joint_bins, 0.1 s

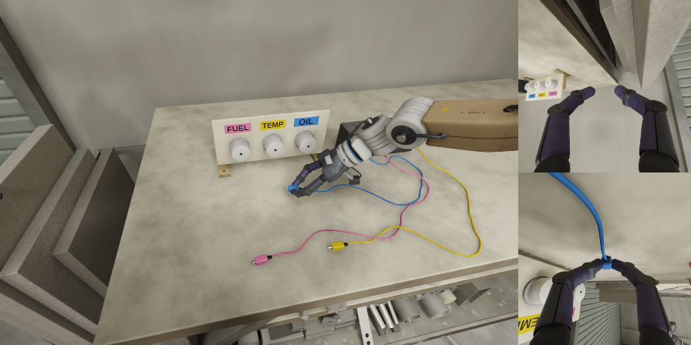R joints 99 38 -123 74 -23 31 -15, 546 -206 39, 25 62 -74, -93 37 0, 8, tips 0 -9 144, 0 15 146. L joints 109 82 -86 125 -62 -6 26, 456 361 209, 71 -27 -65, 35 94 -1, 29, tips 0 23 146, 0 -22 147. Torso joints 545. Base. Head -11 40. Camera 103 -16 488, 75 -15 -65, -20 -98 0

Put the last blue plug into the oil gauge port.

135 131 129 138 125 116 142 0 128 124 131 128 134 134 128 128 128 128 128 128 128 59 128 128 128 128 128 128 127 128 128 128 128 128
